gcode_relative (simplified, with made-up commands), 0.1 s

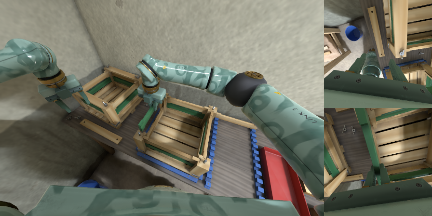R 460 65 1024, 1 0 -100, -35 -94 0, 12. L 409 382 1082, 0 0 -100, 66 -75 0, 66. Base. Camera 122 4 1432, 64 3 -77, 5 -100 0

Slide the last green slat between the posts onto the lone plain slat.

T1 G91 G1 X-0.3 Y0.0 Z-4.8 A0.0 B0.0 C0.0 S0.4
